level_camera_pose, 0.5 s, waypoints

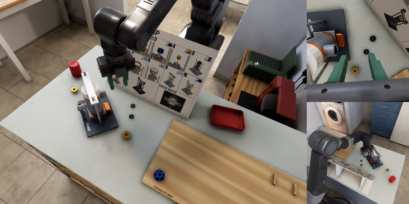R -85 483 431, -1 100 0, 90 1 43, 40. Base. Camera 646, 7 80 59, 100 -9 0
R479621358499600500590501543040 B500500500

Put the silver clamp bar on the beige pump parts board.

R458605350500600500590500543040
